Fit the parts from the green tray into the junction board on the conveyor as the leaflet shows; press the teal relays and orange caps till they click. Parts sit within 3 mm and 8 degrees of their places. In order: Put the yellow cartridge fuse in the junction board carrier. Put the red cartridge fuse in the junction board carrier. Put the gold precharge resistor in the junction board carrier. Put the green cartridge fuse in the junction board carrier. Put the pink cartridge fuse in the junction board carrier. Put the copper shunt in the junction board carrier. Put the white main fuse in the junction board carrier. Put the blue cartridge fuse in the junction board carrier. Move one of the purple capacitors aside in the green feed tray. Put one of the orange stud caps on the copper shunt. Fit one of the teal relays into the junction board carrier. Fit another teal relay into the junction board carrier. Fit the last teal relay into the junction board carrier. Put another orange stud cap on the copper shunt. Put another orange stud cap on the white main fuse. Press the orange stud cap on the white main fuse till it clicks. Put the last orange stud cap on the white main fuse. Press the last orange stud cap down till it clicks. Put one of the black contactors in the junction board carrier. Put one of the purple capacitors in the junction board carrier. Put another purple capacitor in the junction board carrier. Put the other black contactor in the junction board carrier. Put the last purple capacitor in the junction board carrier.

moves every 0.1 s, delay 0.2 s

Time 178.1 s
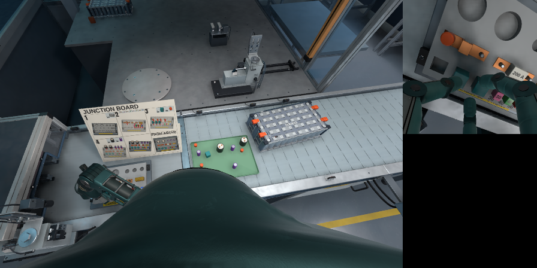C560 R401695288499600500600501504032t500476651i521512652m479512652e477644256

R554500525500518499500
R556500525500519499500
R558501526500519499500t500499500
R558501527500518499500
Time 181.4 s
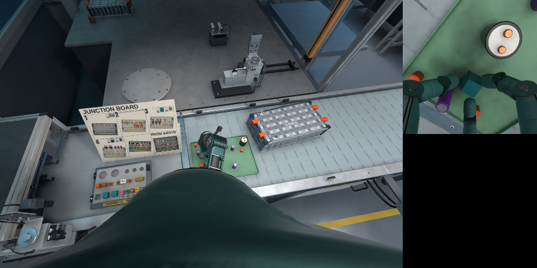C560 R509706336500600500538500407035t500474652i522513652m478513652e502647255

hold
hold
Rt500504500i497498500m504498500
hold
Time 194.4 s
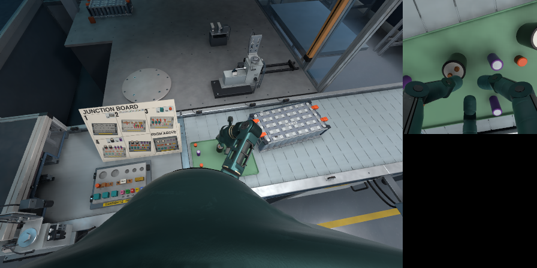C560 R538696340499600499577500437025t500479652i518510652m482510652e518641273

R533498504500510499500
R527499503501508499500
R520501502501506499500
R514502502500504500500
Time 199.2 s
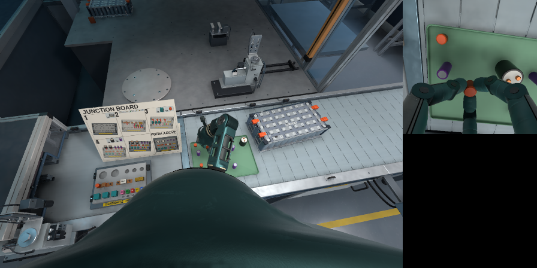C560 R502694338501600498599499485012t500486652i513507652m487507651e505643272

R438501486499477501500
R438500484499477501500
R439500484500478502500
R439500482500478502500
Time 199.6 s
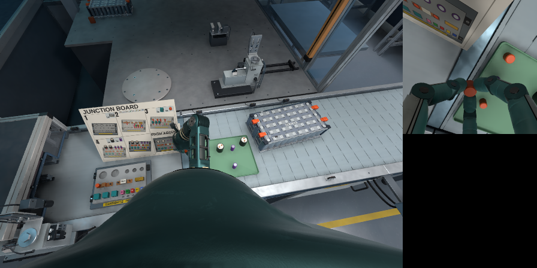C560 R472695332501600498597499524012t500486652i513507652m487507651e496643272

R439500481499478501500
R439499479499479501500
R440498478500479501500
R442498476500479501500
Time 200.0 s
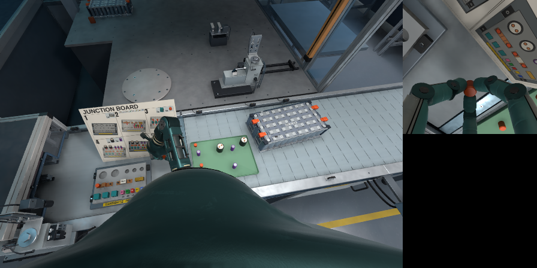C560 R448695324501600498586500551012t500486652i513507652m487507651e486642274

R443498475500480501500
R444498474500481501500
R447498473500482501500
R452498473500484501500
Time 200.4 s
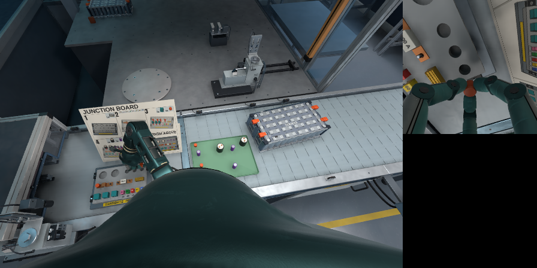C560 R423694314502600499566500575012t500486652i513507652m487507651e473637276

R457498476500485502500
R463499478500487502500
R470500481500490501500m511493494
R475503483500491501500
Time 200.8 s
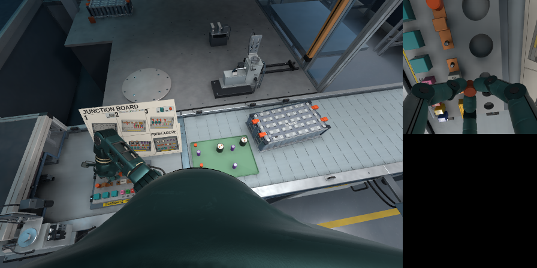C560 R403694303501600499546500589012t500486652i513507652m487507651e460631276

R482506488500493501500
R491510494
R497509498500499501500
hold
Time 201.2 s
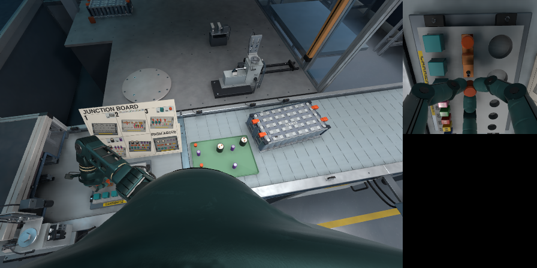C560 R393696296500600500536500593012t500486652i513507652m487507651e453626276

hold
hold
R500500500
R500501500
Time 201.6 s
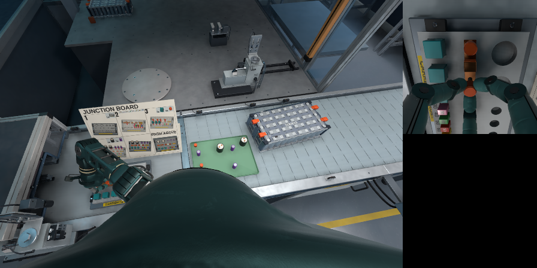C560 R393698296500600500535500594012t500486652i513507652m487507651e452626276

R499502500
R499502500
R499502500
R500503500
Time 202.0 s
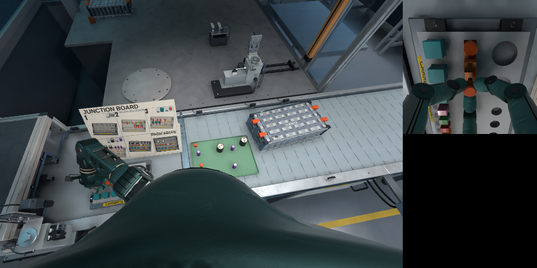C560 R393698296500600500535500594012t500486652i513507652m487507651e452626276

hold
R501501501
R501502501
R501503500
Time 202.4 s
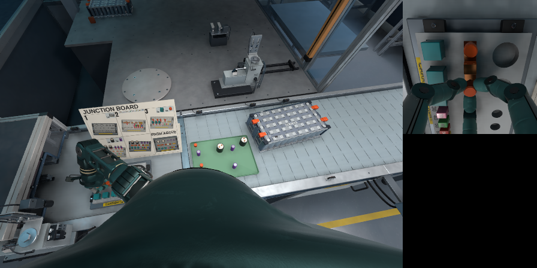C560 R392699296500600500535500594012t500486652i513507652m487507651e452625276

R500502500
R500503500
R500505500
R500505500t500510495m511492494
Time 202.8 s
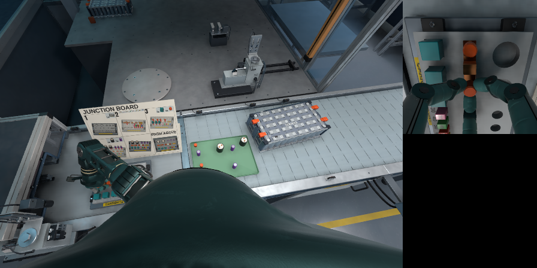C560 R393701296500600500535500594012t500486652i513507652m487507651e451625277

R500502500m511492494
Rm511492494
Rm511492494
Rm511492494
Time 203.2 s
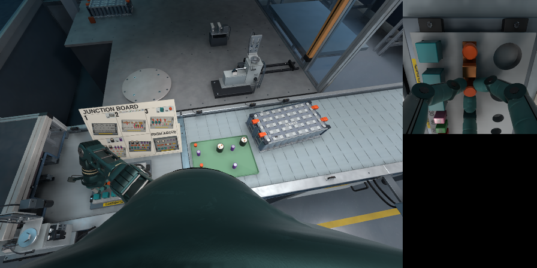C560 R393702296500600500535500594012t500486652i513507652m487508651e451624277

Rm511492494
R500500499m511492494
Rm511492494
R500500499m511492494
R500500499m511492494
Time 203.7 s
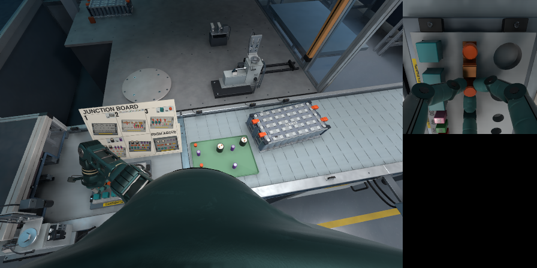C560 R393702296500600500535500594012t500486652i513507652m487508651e451625277

Rm511492494
Rm511492494
Rt500512494i485491491m514490492
R500502499t500518490i478487485m521486486
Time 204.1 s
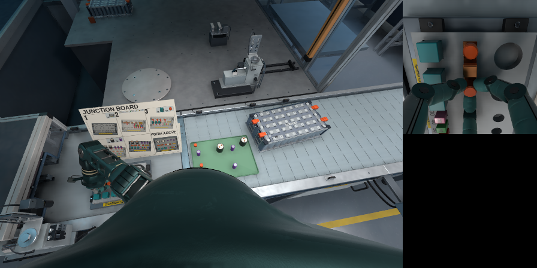C560 R393702296500600500535500594012t500486652i513507652m487508651e451625277

R500504499t500519489i477486484m522486485
R500505499m522486485
R500506499m522486485
R500507499m521486485
R500508499t500518490m521486485
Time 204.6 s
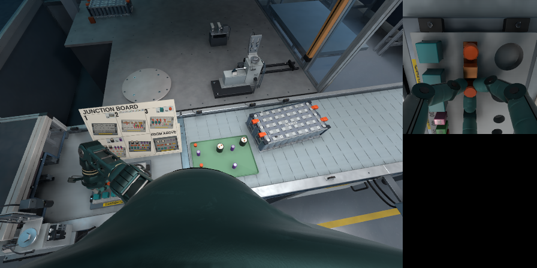C560 R392702296499600500535500594011t500487651i512507651m488507651e450624277

R500507499m521486485
Rm521486486
R500504499m521486486
R500501499m521486486
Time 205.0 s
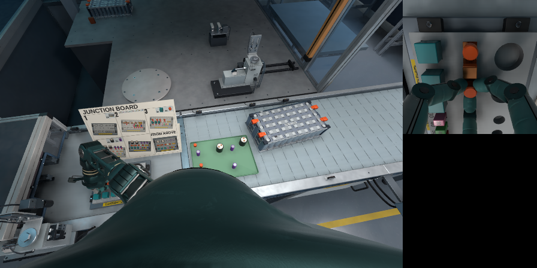C560 R392703296499600500535500594011t500487651i512507651m488507651e449624278

R500498499m521486486
R500495499m521486486
R500495499m521486486
Rm521486486
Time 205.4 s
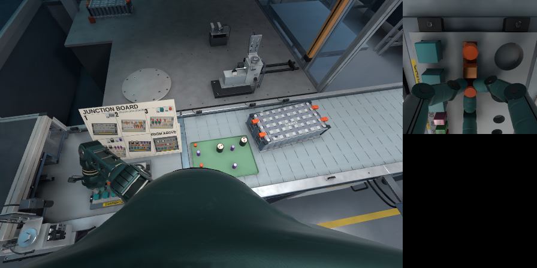C560 R393702296500600500535500594011t500487651i512507651m488507651e452625276

Rm521486486
Rm521486486
Rt500514493i482489489m516489490
Rt500505498i493496497m506496497
Rt500499500i501500500m499500500
hold
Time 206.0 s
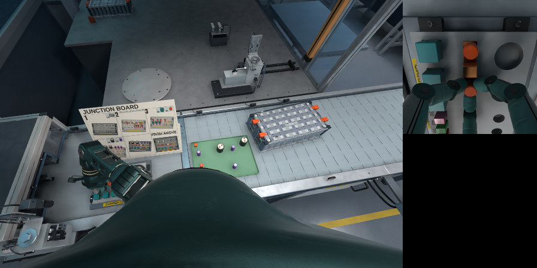C560 R393702295500600500535500594012t500487652i513508652m487507652e452625276

Rt500498499i501501499m499501499
R500498500500499500500t500498499i501501499m499501499
Rt500497500i502501499m498501499
hold
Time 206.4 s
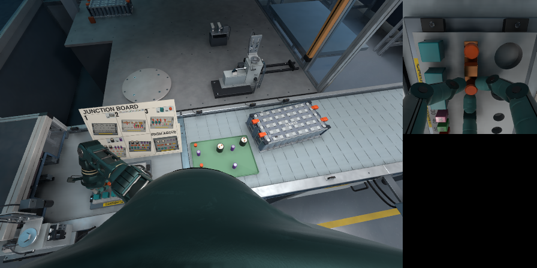C560 R393701296500600500535500594018t500484651i516509652m485509651e451625277

R500499500t500498500m499501500
R501495500500501500500t500498501m499501501
R501491500t500498500
R501488500t500498501i501500501m499501501
R500487500
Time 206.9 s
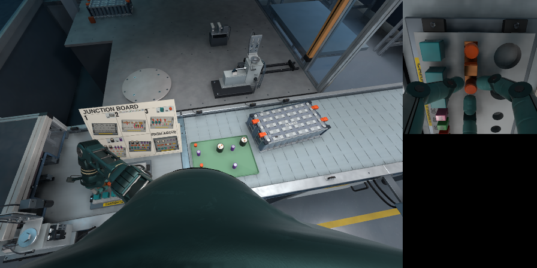C560 R393700296500600500535500594022t500481652i517510652m483510652e452626276

R500489500
R500491500
R500495500
hold
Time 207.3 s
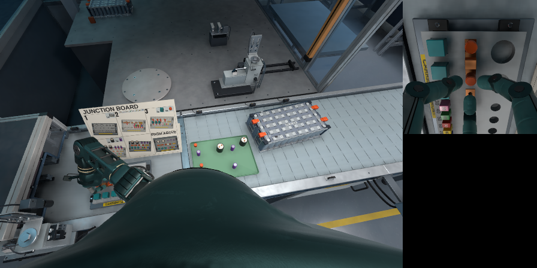C560 R393695296500600500535500594024t500479653i518510653m483510652e453627275

hold
R503493502500502500500t500501500
R508487505500504500500t500504498i495497498m504498498
R518489510500509500500t500501500i499499500m501500500
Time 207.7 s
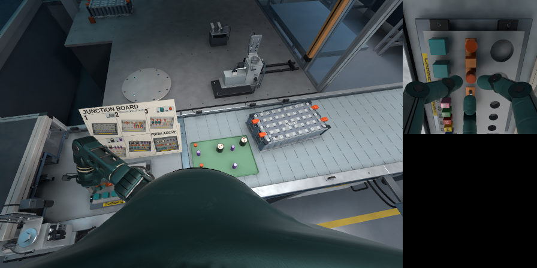C560 R393693296500600500535500594024t500479653i518510653m483510652e454627275

R528494515500513500500
R537497519500517500500
R542499523500520500500
R548500527500524499500
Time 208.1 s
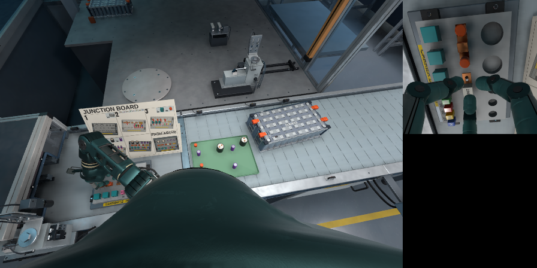C560 R402689301499600500549501587021t500481652i516509652m484509652e464634274

R552500529500526499500
R554500529500526499500
R555500530500526500500
R555500530501527500500
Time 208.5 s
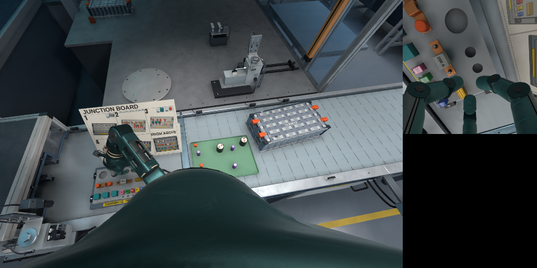C560 R424689313500600500577501564022t500481653i516509652m484509652e479641272

R556501530501527499500
R555501530500527499500
R556500531500527499500
R555500531501527499500
